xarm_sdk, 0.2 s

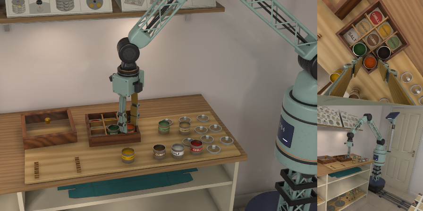R 867 -67 86, 0 0 -100, -73 -68 0, 65. Camera 1190 1565 1066, -24 -85 -47, -97 26 2
arm.set_servo_cartesian([867.5, -66.5, 85.7, -180.0, 0.1, -47.0])
arm.set_gripper_position(313)

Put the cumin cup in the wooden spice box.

arm.set_servo_cartesian([866.7, -65.4, 93.7, -180.0, 0.2, -47.0])
